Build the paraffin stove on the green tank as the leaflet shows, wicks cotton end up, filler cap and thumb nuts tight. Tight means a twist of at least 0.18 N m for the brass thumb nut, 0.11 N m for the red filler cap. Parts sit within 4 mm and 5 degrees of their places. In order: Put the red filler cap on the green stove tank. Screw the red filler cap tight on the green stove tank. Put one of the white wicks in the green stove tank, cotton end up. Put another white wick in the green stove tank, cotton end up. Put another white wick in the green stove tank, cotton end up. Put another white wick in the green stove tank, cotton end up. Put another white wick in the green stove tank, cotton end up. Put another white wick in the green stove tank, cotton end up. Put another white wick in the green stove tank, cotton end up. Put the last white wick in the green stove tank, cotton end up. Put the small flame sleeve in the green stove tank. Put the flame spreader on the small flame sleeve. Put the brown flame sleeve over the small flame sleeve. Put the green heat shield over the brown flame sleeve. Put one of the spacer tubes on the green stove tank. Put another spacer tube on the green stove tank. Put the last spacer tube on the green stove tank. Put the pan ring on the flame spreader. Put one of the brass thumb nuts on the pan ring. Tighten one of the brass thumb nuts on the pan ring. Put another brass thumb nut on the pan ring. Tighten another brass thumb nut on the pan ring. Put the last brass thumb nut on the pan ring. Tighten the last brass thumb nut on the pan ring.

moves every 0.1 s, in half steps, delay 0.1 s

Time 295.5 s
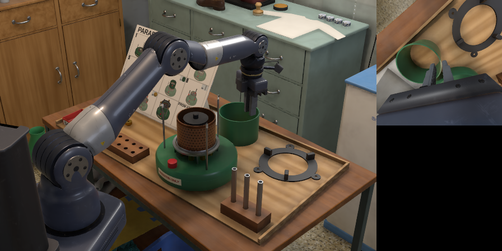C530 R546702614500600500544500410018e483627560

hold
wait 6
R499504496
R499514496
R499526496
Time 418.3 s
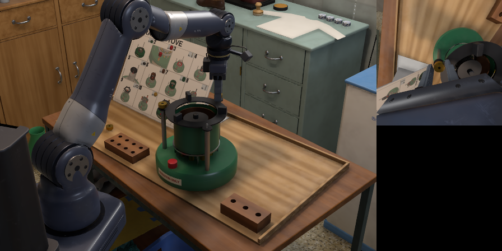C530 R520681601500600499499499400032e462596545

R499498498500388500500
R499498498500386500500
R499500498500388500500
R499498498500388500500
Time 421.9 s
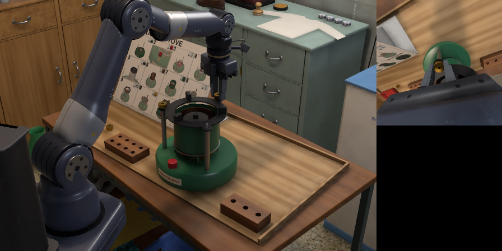C530 R520681601500600499546499411024e462596545

R497498499500614500500
R497498499500612500500
R497498499502614499500
R499498498502612499500
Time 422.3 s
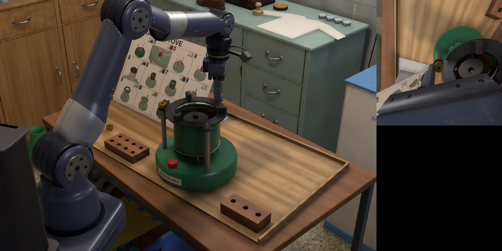C530 R520681601500600499462499407024e462596545

R499498498500614500500
R499498498500614500500
R497498499500612500500
R497498499500612500500
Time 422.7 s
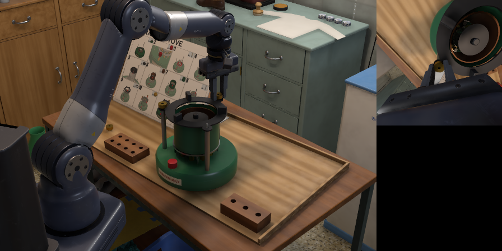C530 R520681601500600499409500458024e462596545

R497498499500610500500
R499498498499592498500
R499498498499568498514
R499498498500512500508
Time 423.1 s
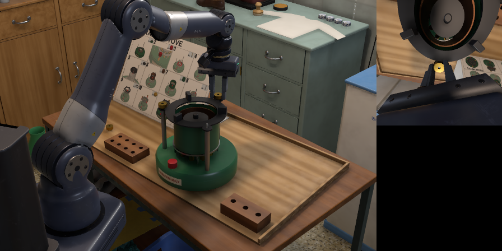C530 R520681601500600499407500536024e462596545

R499498498500456500500
R499500498500418500500
R497500499500396500500
R497498499500390500500
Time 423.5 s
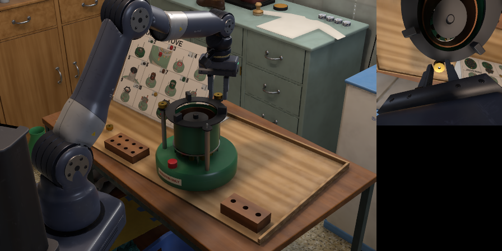C530 R520681601500600499401500514032e462596545

R499498498500386500500
R499498498500388500500
R499500498500386500500
R500498500500388500500
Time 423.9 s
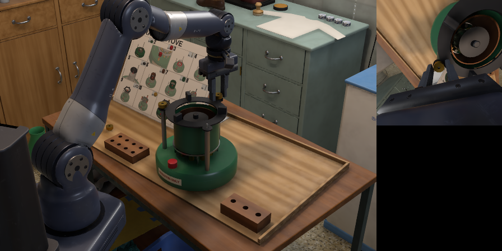C530 R520681601500600499424500435032e462596545

R499498498500386500500
R499498498500386500500
R499498498500388500500
R499500498498386501500
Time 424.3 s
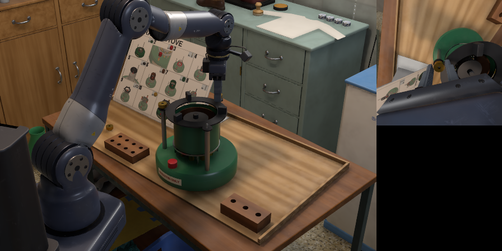C530 R520681601501600499511499401032e462596545

R499500498498388501500
R499498498500388500500
R499498498501386502500
R499498498500386500500
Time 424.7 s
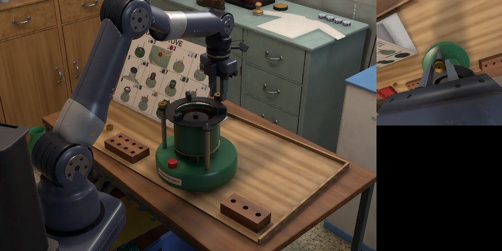C530 R520681601501600499582499442032e462596545

R500500500500386500500
R497498499500386500500
R497498499500386500500
R499498498500388500500
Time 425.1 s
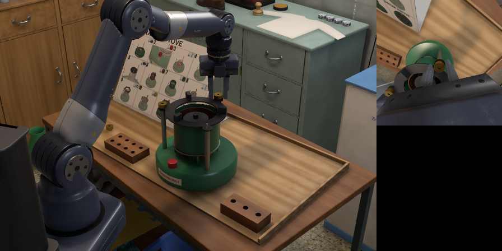C530 R520681601500600500597500525032e462596545

R499500498500388500500
R499500498500388500500
R499498498500390500500
R499498498500388500500
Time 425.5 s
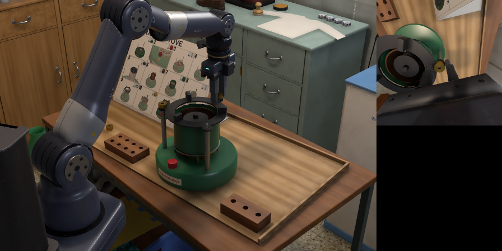C530 R520681601500600500553500585032e462596545

R499498498500388500500
R500498500500408500500
R500500500500434500487
R499500498500486500500
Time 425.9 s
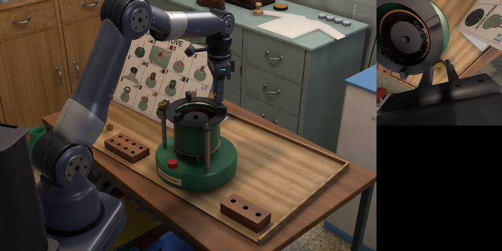C530 R520681601500600499477501597032e462596545

R499498498499540498500
R499498498499578498500
R497498499502598499491
R497498499502606499500
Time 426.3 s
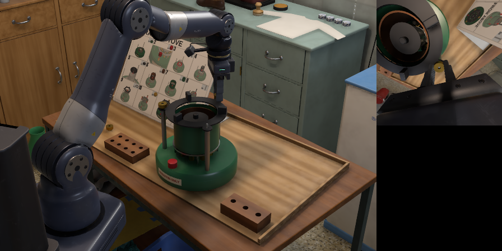C530 R520681601500600499506501600024e462596545

R497498499500608500500
R499498498500606500500
R499498498500606500500
R499498498500608500500
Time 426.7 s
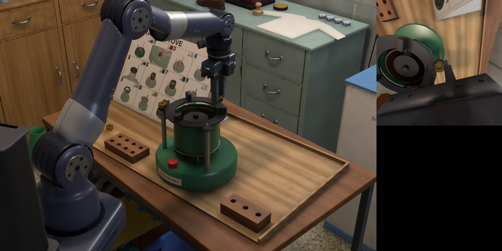C530 R520681601500600499576500565024e462596545

R499498498500608500500
R497498499500606500500
R497498499499604498500
R499498498499590498500
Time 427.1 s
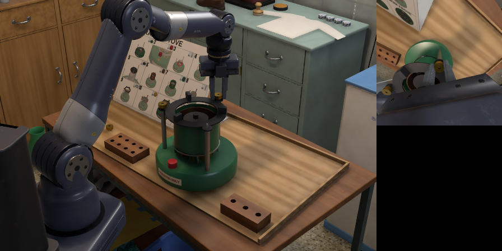C530 R520681601500600499600500499024e462596545

R499498498500568500500
R499498498500538500500
hold
hold
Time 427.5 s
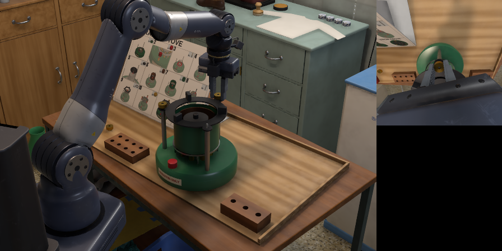C530 R520681601500600499586500450024e462596545

R497498499499528498500
R497498499499554498500
R499498498500562500500
R499498498500564500500
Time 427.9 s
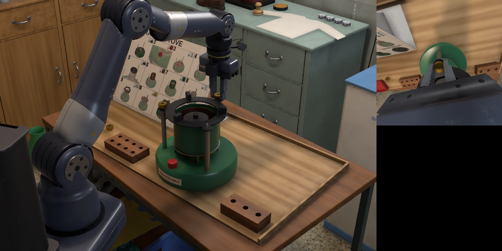C530 R520681601500600499574499433024e462596545

R499498498500564500500
R499498498500562500500
R499498498500564500500
R499498498499564498500
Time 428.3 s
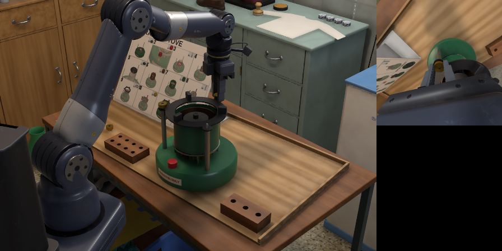C530 R520681601500600499529499404024e462596545

R499498498499564498500
R499498498500560500500
R499498498500546500500
R499498498500498500500
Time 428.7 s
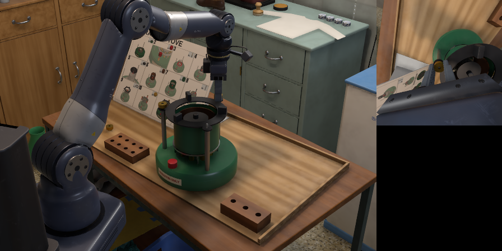C530 R520681601500600499488499401024e462596545

hold
hold
hold
hold
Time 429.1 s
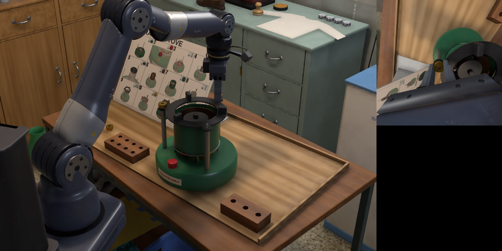C530 R520681601500600499488499401024e462596545

R499498498500540500500
R499498498500580500500
R499498498500598500500
R499498498500598500500
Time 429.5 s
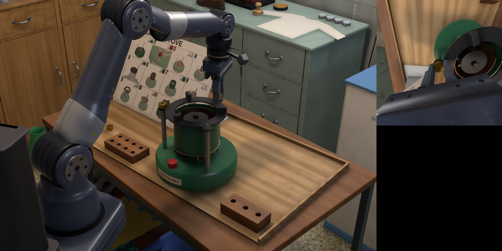C530 R520681601500600499452499412024e462596545

R499498498500584500500
R499498498499568498490
R499498498499540498490
R497498499500514500490
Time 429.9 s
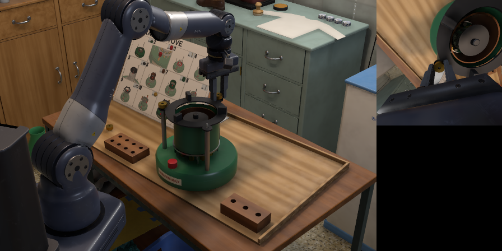C530 R520681601500600499412500453025e462596545

hold
hold
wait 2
R499500498500500500514
R499500498500500500508
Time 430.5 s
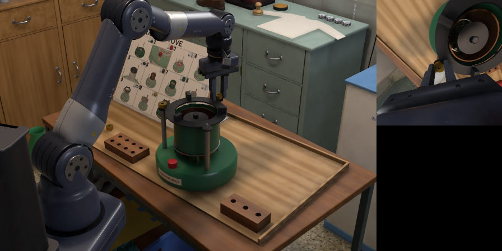C530 R520681601500600499411500454025e462596545

hold
hold
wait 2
R499480498
R496462501500498500500
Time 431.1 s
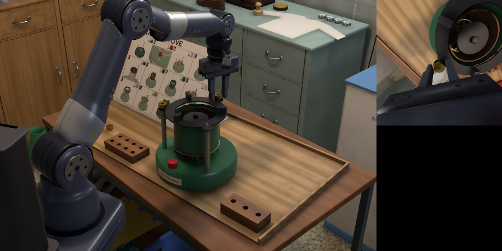C530 R520681601500600499411499454033e462596545

R481454506502492499504
R459456515500482500500
R431468528500468500500
R410484539500458500500
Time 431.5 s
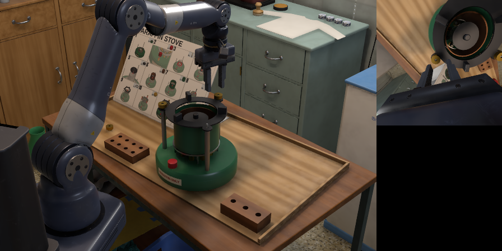C530 R515673603500600499415500448037e459594544

R400498542500450500500
R400504542501444502500
R400510542501438502500
R400514542500434500504
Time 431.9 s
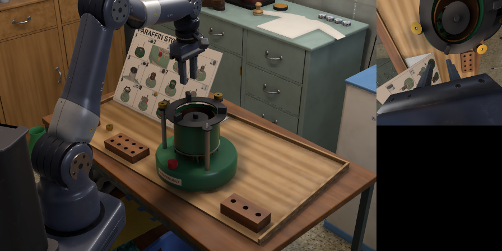C530 R492672613500600499445499416037e447590545

R400518542500432500500
R400522542501428502500
R404526541501426502500
R405532538501426502500
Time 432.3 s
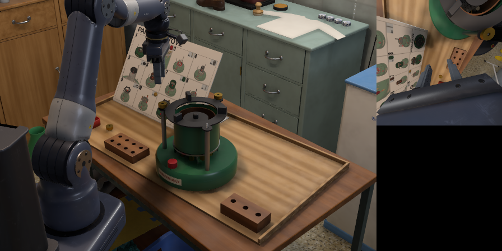C530 R473676622501600499489499401041e441590548

R405538538501426502500
R409542537501428502500
R412552539501428502500
R419558534502432499500
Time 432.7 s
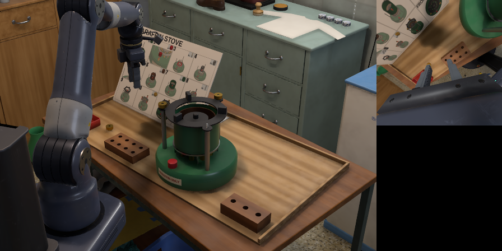C530 R449685632500600499550499413041e433594558

R424568532502434499500
R431576528501436502500
R443586524501442502500
R455590518502450499500
